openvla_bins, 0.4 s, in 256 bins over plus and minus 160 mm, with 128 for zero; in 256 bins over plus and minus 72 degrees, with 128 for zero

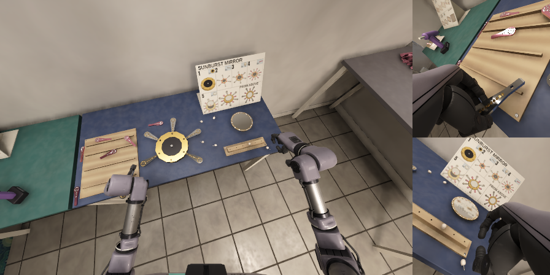R 352 38 698, -3 29 96, -25 -93 27, 4, tips 15 33 108, 22 60 110, 5 43 74, -11 40 66, -27 38 60. L -403 244 690, 6 50 86, 98 12 -14, 23, tips 15 -27 124, 22 -64 126, 5 -65 126, -12 -42 56, -28 -39 51. Base. Head 0 66. Camera 786, 0 -41 -91

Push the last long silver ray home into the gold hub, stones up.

128 128 128 128 128 128 10 128 128 128 128 128 128 128 128 128 128 128 128 128 128 128 132 136 126 137 116 115 21 127 129 128 128 129 127 128 128 128 128 128 128 128 127 128 128 128 128 128 128
